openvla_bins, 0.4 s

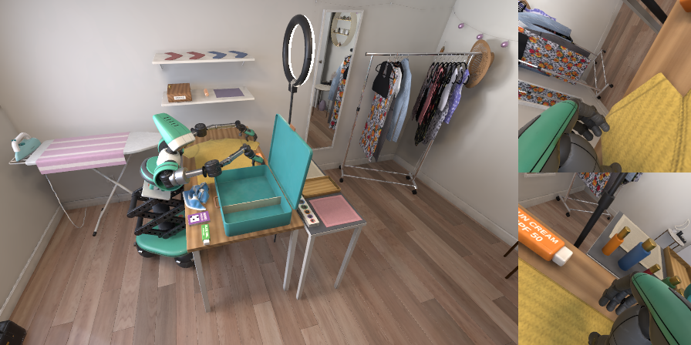R -10 -39 1918, -2 81 58, 96 -14 24, 38, tips 15 20 125, 21 73 125, 4 74 126, -12 74 122, -28 76 109. L -77 -305 2293, 2 57 82, -100 3 0, 46, tips 15 -16 124, 21 -77 125, 4 -77 125, -12 -78 122, -28 -80 109. Base. Camera 1895, 2 -82 -58

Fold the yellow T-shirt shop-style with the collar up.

128 133 132 129 130 128 101 128 128 128 128 128 128 128 128 128 128 128 128 128 128 128 129 133 131 128 128 128 123 128 128 128 128 128 128 128 128 128 128 128 128 128 128 128 128 128 128
